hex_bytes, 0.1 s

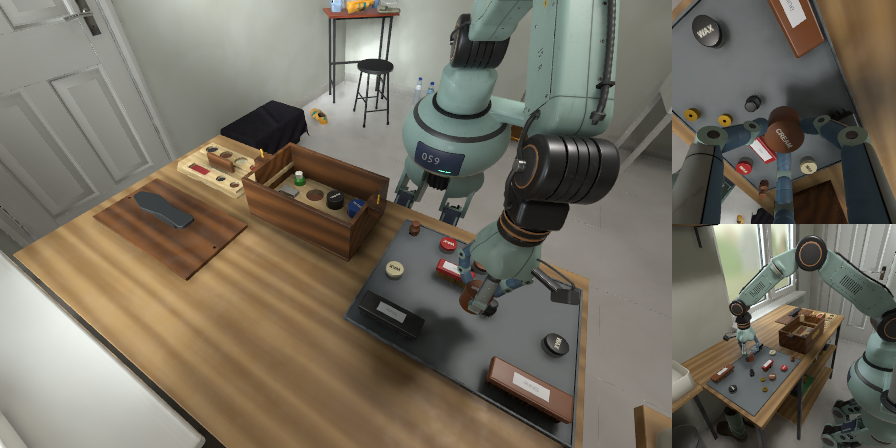R 251 449 273, 0 100 0, -100 0 5, 39, tips 0 -28 146, 25 14 146, -23 13 146. Base. Camera 561, 1 72 69, 100 -1 0

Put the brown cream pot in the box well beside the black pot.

7C58346E5800800800D42800800800800800800800800800800800800
